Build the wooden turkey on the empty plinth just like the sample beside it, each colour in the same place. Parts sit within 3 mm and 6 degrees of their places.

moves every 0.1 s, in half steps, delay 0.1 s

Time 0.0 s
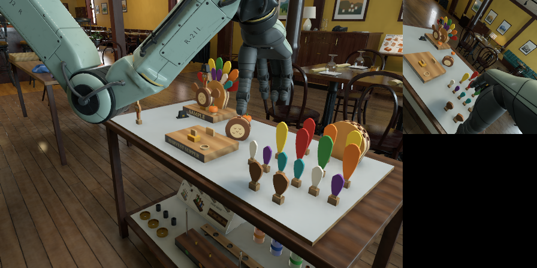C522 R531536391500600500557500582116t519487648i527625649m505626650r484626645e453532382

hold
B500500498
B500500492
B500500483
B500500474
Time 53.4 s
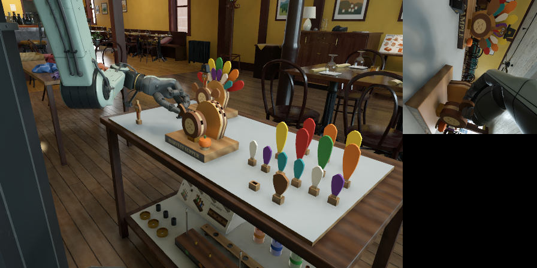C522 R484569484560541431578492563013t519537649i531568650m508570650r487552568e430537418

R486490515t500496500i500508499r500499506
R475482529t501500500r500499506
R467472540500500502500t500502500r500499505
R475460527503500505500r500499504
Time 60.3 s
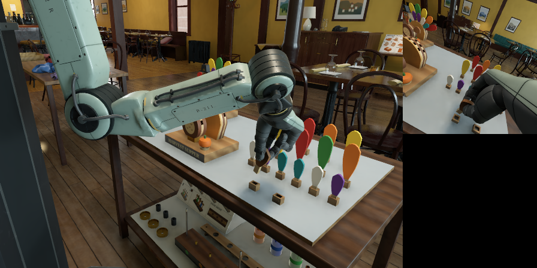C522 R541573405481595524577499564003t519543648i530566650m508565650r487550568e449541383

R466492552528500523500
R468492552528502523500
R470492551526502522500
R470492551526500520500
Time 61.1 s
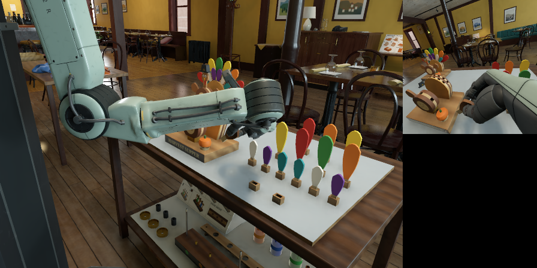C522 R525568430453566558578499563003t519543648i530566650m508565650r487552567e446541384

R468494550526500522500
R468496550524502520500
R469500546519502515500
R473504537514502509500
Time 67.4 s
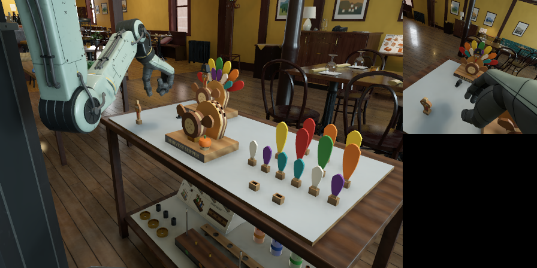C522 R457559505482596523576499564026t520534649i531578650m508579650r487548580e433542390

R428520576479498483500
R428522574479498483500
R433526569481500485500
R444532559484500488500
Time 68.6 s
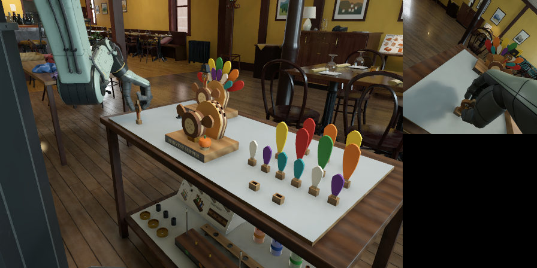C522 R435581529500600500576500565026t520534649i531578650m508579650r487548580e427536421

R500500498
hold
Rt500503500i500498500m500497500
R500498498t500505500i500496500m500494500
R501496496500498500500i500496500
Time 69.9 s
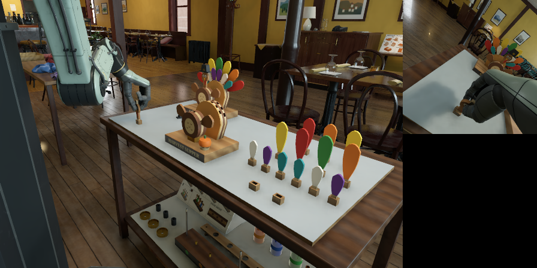C522 R436581528500600500576500565006t520542649i531568650m509566650r487548580e427536420

Rt501513496i499498498m499493497r500500498
Rt502520493i498495497m499490495r500500496
Rt502521493i498492497m499490495
R500496500t502519494r500500496
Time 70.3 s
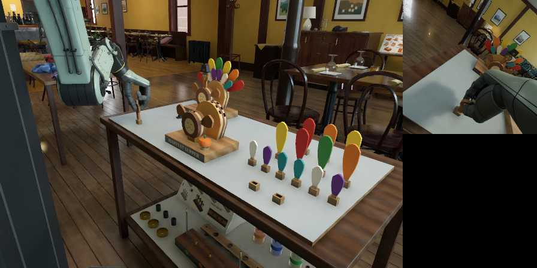C522 R436581528500600500576500565004t520544648i530567650m508565650r487548578e427536420

R500488500i499491497r500500497
R504476499r500500497
R513462495r500501497
R530452492
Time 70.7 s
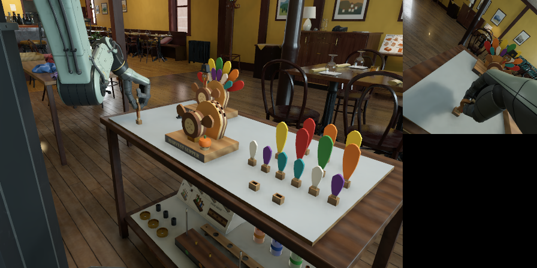C522 R436578528500600500576500565003t520545649i531567650m508565650r487548573e427536421

R554456485r500501497
R575462478
R584464472500502500500r500501497
R586462464
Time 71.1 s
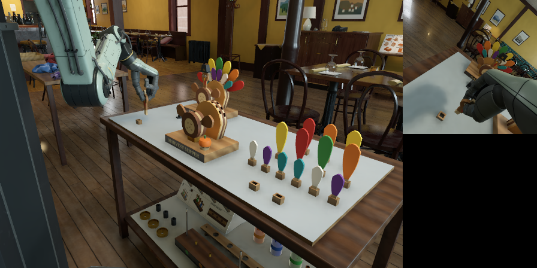C522 R447568525500600500576500565003t520545649i531567650m508566650r487550570e430537419

R578464454
R571464446r499501499
R566462441500502498500
R565464437
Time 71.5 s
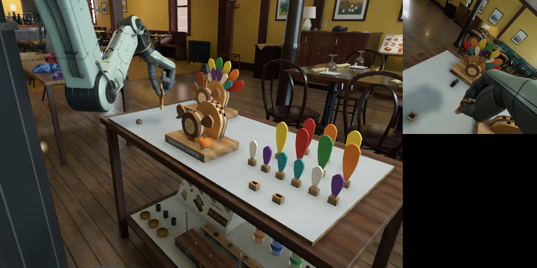C522 R465560515500600500576500565003t520545649i531567650m508566650r486551568e435538414

R566462435
R568462433
R566462435498502498500
R558464431
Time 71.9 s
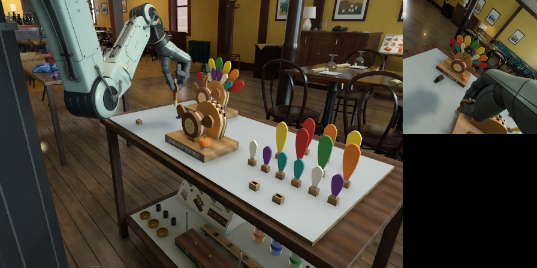C522 R480552500500600501577499564003t520545649i531567650m508566650r486551567e438540407

R551466425
R545470418
R536476414
R526488420
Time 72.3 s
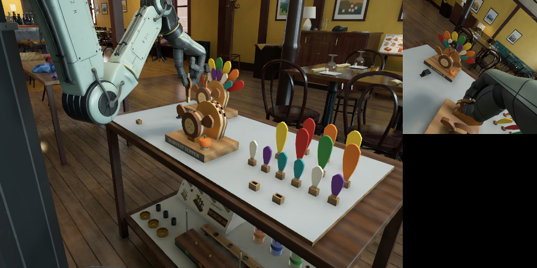C522 R492544483501600501577499564003t520545649i531567650m508566650r486551567e439541401

R518504436500502500500
R511512457
R504514480
R503512497
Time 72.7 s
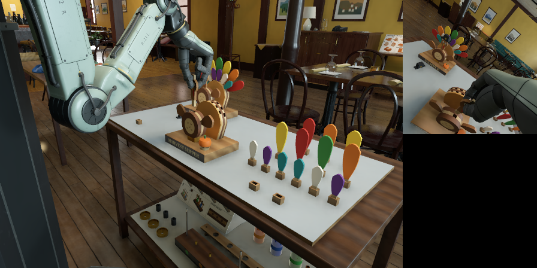C522 R496544469501600502577498563003t520545649i531567650m508566650r486551567e436542392

hold
R500502500
hold
hold
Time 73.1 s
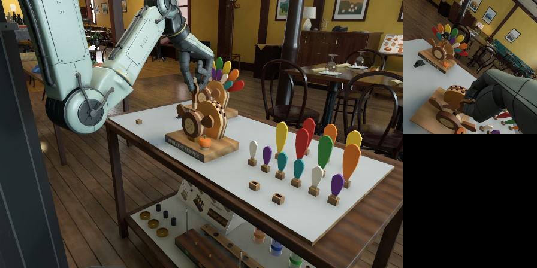C522 R497545468501600501578499563003t520545649i531567650m508566650r486551567e435542391

R500502500498498500500t501518493i498490496
R498504500498492500500
R498508500498490500500
R498510498500494500500
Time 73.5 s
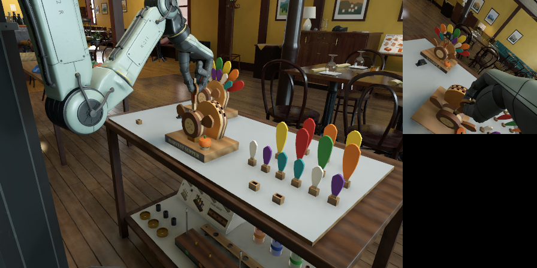C522 R496546468501600500575499566003t520544648i531567650m508565650r486551567e435542391

R498510500500496500500
R500510500
R500510500
R500510500
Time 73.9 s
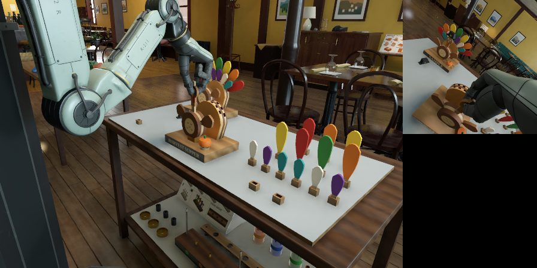C522 R496548468501600500573499568003t519544648i531567650m508565650r486551567e434542390

R500510500
R500512500
R500512500
R500510500
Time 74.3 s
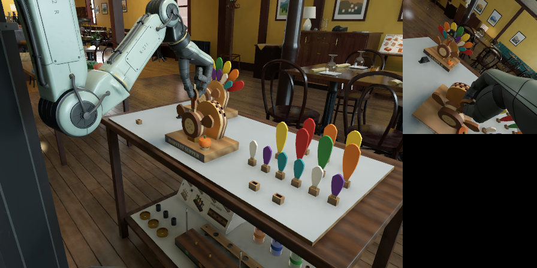C522 R496551468501600500573499568003t519544648i531567650m508565650r486551567e433542388

R500508500
R500508500
R500508498
hold
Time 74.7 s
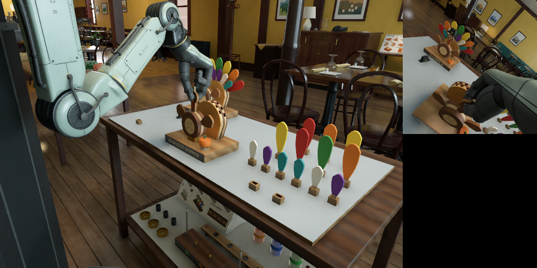C522 R496553468501600500573499568003t519544648i531567650m508565650r486551567e432542387

hold
hold
R503502505
R508502508
R510502508
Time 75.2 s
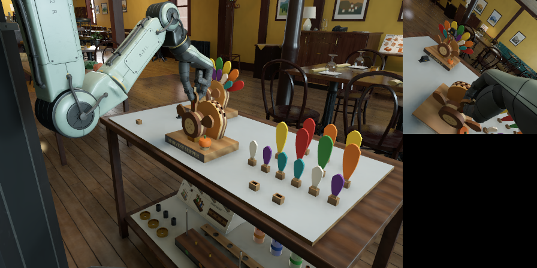C522 R497553468501600500573499568003t519544648i531566650m508565650r486551567e432542387

R509502506
R505502503
hold
R497502497
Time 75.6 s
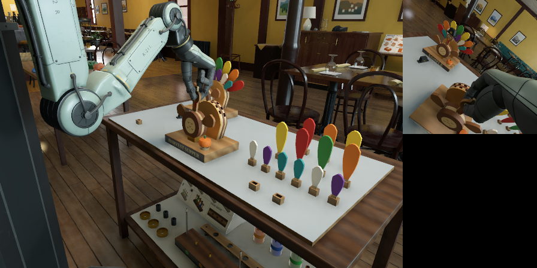C522 R498553470501600500573499568003t519544648i531566650m508565650r486551567e434542389

R493502494
R492502492
R492502492
hold
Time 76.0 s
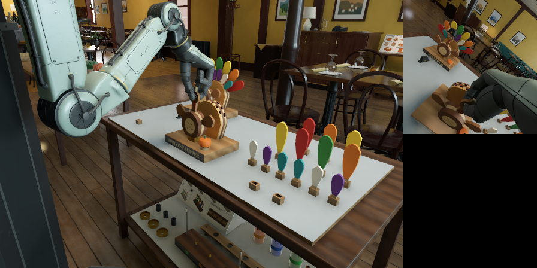C522 R497553468501600500573499568003t519544648i531566650m508565650r486551567e433542388

hold
hold
R500500500t501509497i499495498m500494497
Rt500499500i500500501m500499500
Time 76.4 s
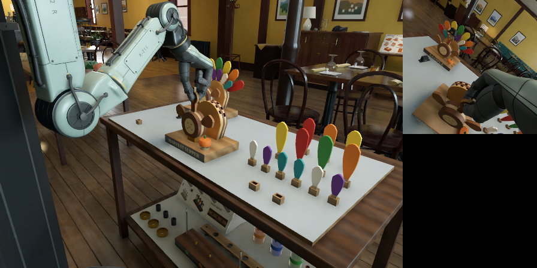C522 R496553468501600500573499568003t519544648i531566650m508565650r486551567e432542387

Ri500501500m500501500
hold
Rt500500499i500501500m500501500
Rt500499500i500501500m500501500
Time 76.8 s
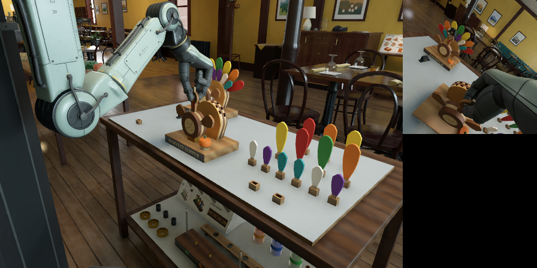C522 R496553468501600500573499568007t519542649i531568650m508567650r486551567e432542387

Rt500496500i500505500m500506500r500500501
R500498500t500491500i500509499m500511499r500498506
R500490500t500489500i500511500m500512499r501497508
R500478500t500489500i500512500m500512499r501497508
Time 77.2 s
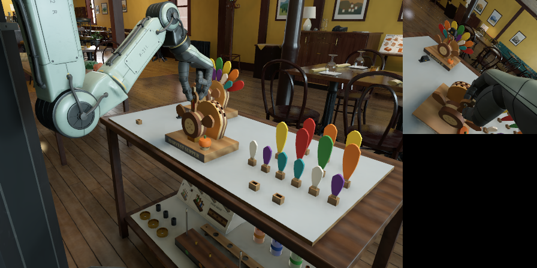C522 R496553468501600500573499568020t519536648i531575649m508575650r486550571e432542387

R500462500m500508500r500499506
R499450504500498500500t500497500r500500504
R497454516500492500500
R493464531500486500500
